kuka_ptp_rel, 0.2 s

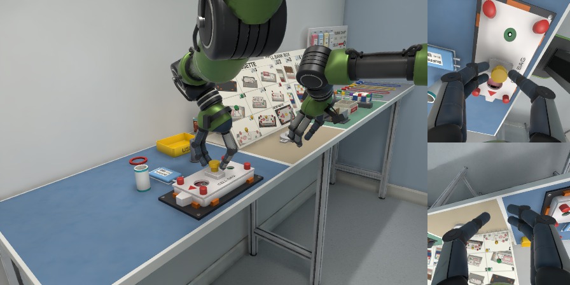R joints -3 -25 111 -46 -81 -62, 364 -300 947, 36 -9 -93, 20 98 -2, 29, tips 0 -24 145, 12 22 146, -12 23 147. L joints -31 28 51 24 -107 42, 489 -65 926, 6 2 -100, -98 -17 -6, 32, tips 0 25 146, 12 -24 147, -12 -25 146. Torso joints 826. Base. Camera -16 476 1248, 64 -69 -34, -74 -67 -5

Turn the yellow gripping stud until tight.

L: PTP_REL {A1 1.14, A2 -4.44, A3 6.91, A4 6.16, A5 10.09, A6 20.34}
L: GRIP(32.3)
